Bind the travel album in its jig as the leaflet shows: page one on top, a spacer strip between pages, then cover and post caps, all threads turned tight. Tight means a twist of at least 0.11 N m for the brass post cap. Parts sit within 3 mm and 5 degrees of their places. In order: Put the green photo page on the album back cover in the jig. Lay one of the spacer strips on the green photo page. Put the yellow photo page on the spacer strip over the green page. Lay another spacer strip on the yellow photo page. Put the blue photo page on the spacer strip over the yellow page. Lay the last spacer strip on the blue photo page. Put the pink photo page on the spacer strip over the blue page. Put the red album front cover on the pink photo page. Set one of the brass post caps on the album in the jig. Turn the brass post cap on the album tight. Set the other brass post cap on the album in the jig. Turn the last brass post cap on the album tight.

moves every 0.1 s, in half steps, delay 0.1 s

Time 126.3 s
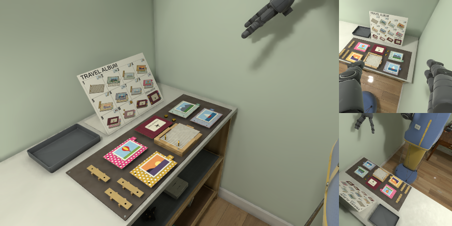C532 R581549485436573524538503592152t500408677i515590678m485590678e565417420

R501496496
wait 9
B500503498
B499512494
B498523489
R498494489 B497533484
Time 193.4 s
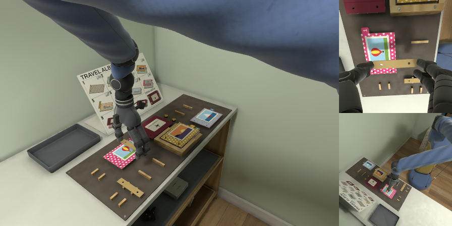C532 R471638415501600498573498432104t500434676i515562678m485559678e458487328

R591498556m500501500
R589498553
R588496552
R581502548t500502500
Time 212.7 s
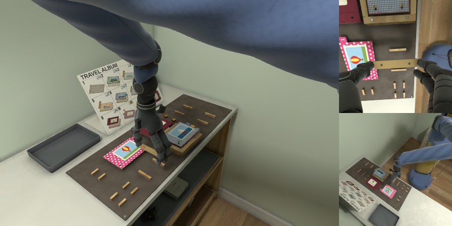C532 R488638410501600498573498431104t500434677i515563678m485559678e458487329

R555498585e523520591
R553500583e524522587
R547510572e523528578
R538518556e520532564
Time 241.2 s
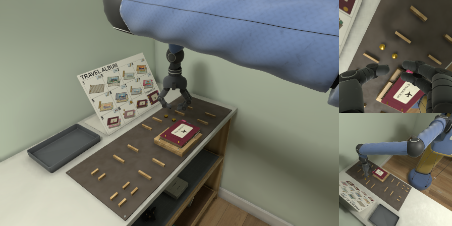C532 R508641484501600500600499495026t500475659i515524660m485523660e482517384

R499522508499480502500e522504527
R501522503502490501500e520508522
R498518499
R499514497
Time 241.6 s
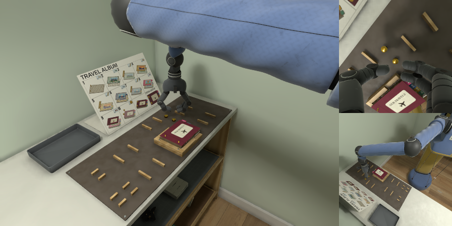C532 R507646486500600500600500508026t500475659i515524660m485523660e485517387

R501510498
R503506499
hold
hold
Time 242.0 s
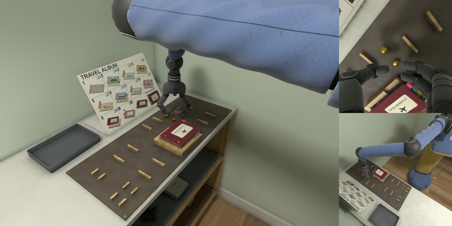C532 R507649486500600500600500508026t500475659i515524660m485523660e485519387

hold
hold
hold
R502514494
R502534494
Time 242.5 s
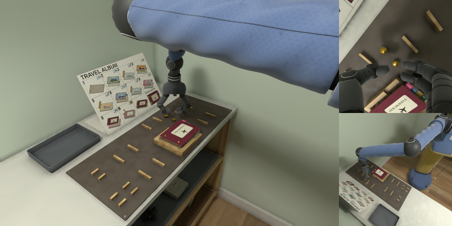C532 R507649486500600500600500508026t500475659i515524660m485523660e485520387

R501540496
R499536496
R499528496
R501514498
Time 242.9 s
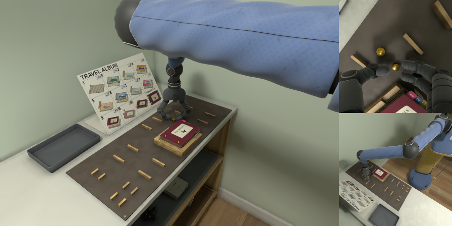C532 R507658486500600500600500508026t500475659i515524660m485523660e486526388

hold
R501500496
hold
Ri500500501m500501501
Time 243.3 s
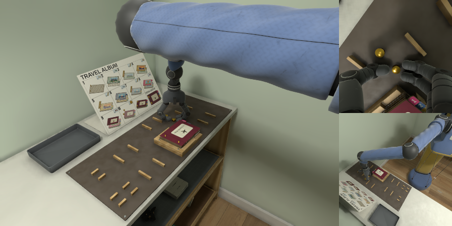C532 R507659486500600500600500508026t500475658i515524659m485523659e486526388

Rt500504501i500496501m500497501
Rm500496501
Rt500504500i500495500m500496500
Rt500503500i500495500m500495500
Rt500503500i500495500m500495500
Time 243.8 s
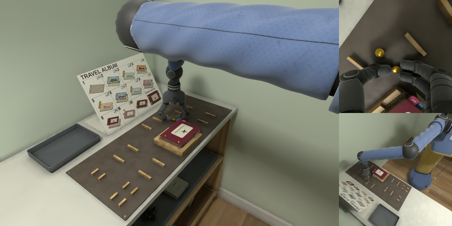C532 R507659486500600500600500508017t500480658i515519660m485519660e486526388

Rt500503500i500495500
Rt500503500i500495500m500496500
Rt500503500i500496500m500496500
Rt500499500i500501500m500501500
Rt500500499i500500499m500500499
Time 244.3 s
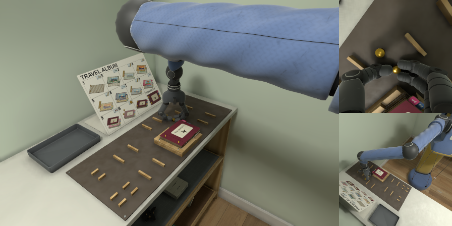C532 R507659486500600500600500508009t500482658i515513660m485515660e486526388

Rt500502498i500499499m500499499
Rt500502499m500499500
hold
hold
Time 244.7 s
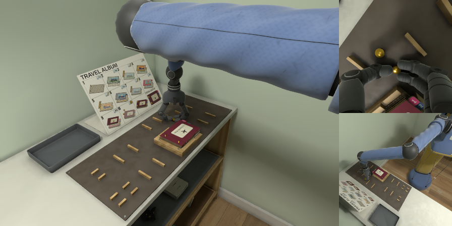C532 R507660486500600500600500508009t500483657i515514659m485515659e486526388

R501490496
R501480496m500499500
R503462497t500502500i500498500m500498500
R503446497500498500500
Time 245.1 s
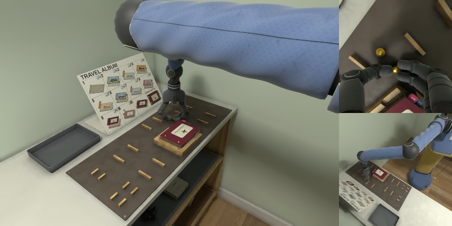C532 R507656486500600500600500508009t500483658i515513659m485515659e485524387

R503432486500488500500
R506432472500472500500i500498499m500497499e489472483
R509452452500446500500t500503499e475494470
R515480433498424499500
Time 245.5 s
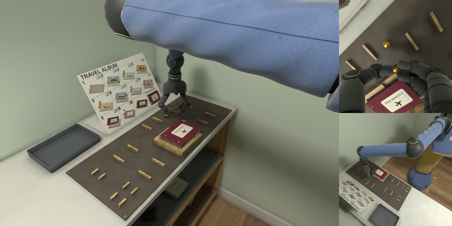C532 R508644480499600501595500530008t500483658i515513659m485514660e480518381

R514494424499414497500
R517504421499412497500i500498499
R517498423500414500500e468540453
R517498423498414499500e471534449
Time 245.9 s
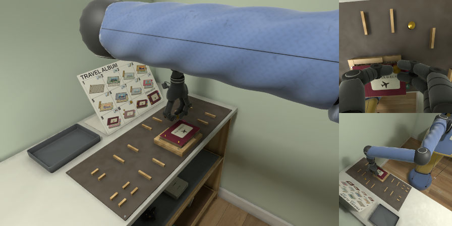C532 R511643464500600501557500582008t500483658i515513659m485514660e470526367

R517498423498414499500e476538455
R516498425498414499500e477540451
R516498425498416499500e479538452
R514500431498420499500e482496462
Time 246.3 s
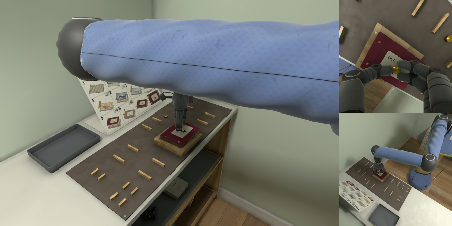C532 R514643448500600501495499600008t500483658i515513659m485514660e463533354

R513498434498426499500e488444481
R513498439500430500500
R510506455501448498500
R505516474499472497500e501464504
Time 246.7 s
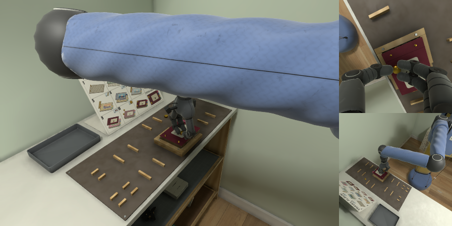C532 R516644435500600501448499585008t500483658i515513659m485514660e460528347

R502514488498488499500
hold
hold
hold
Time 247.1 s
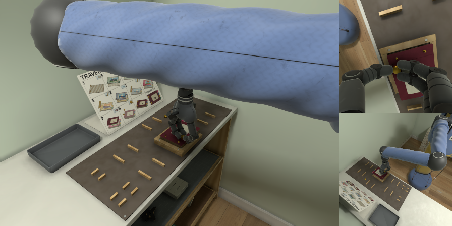C532 R516646434500600500443500582008t500483658i515513659m485514660e460522349

hold
hold
R493498491500502500500
R483502483500504500500
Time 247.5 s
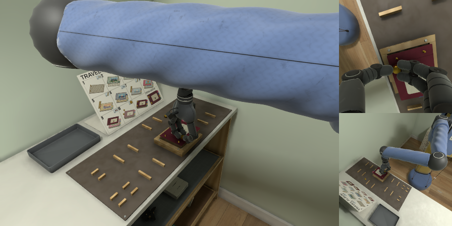C532 R516646434500600500444500583008t500483658i515513659m485514660e460522348

R481502483500504500500
R486500486
R494502492500502500500
R499504496
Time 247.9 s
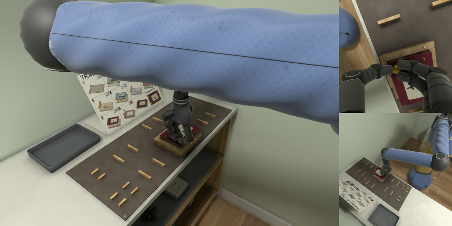C532 R512648431500600500446500584008t500483658i515513659m485514660e459522345

R501504498
R501504498
R501502498
hold
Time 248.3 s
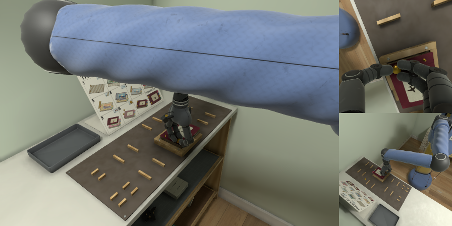C532 R512649431500600500446500584008t500483658i515513659m485514660e459523345

R501500498
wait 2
R501500498
R501500498500520500500t500503499i500497500m500496498
R499500497500560500500
R499500497500588500500e505470515
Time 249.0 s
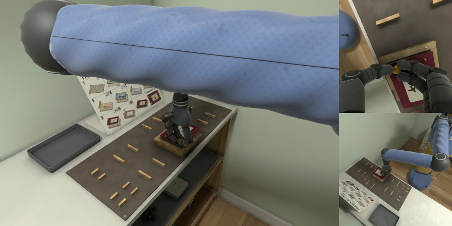C532 R512649431500600500457500590007t500483658i515512659m485514659e459521345

R499498497500594500500
R498498499500596500500
R496498499500596500500e510468519
R496498499500594500500
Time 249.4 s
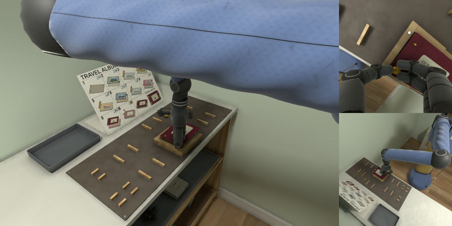C532 R512649431500600500527500596007t500483658i515512660m485514659e460513348

R498498499500596500500e510466519
R498498499500598500500
R498498499500600500500e517464525
R498498499500598500500
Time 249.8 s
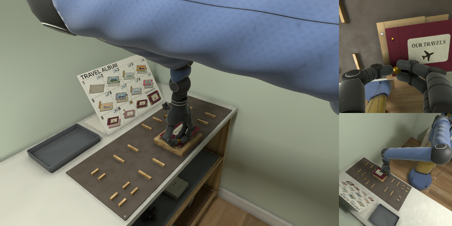C532 R511649431500600499585500553007t500483658i515512660m485514659e463504352

R499496502500598500500
R499496502500600500500e518464526
R499498502500600500500
R499498502500598500500e523462530
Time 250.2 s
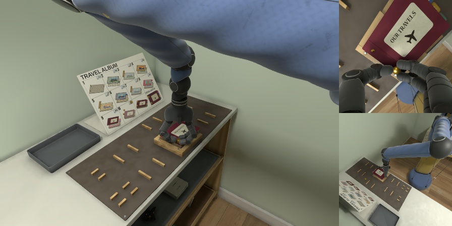C532 R511649432499600500598500480007t500484658i515512660m485514660e467495357

R499496502500598500500
R501496503500598500500
R501496503500600500500e527466531
R501496503500600500500
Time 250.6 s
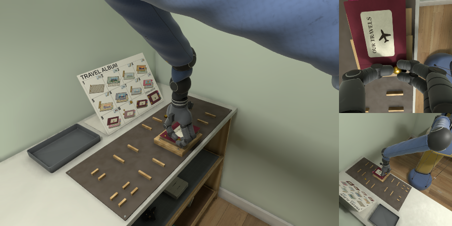C532 R511649432499600500558500418007t500484658i515512660m485515659e473486363

R502496501500598500500
R502496501500598500500i500497498m500495498e536466536
R502496501500598500500
R502496501500600500500
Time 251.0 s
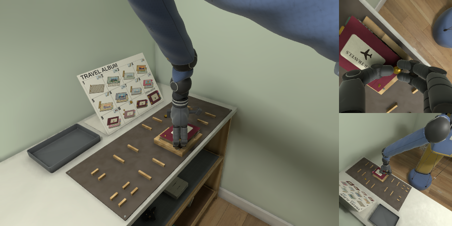C532 R512649432500600500486500401007t500484658i515513660m485515660e480477369

R502496501498602499500
R502496501500602500500e545470541
R502496501500604500500
R502496501500604500500
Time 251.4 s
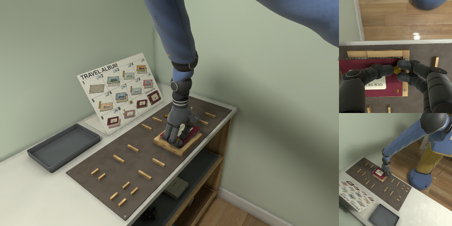C532 R512649432500600500420500440007t500484658i515513660m485514659e489469376

R502496501500604500500
R500494500500604500500
R500496500499604502500e555478543
R500494500499600502500
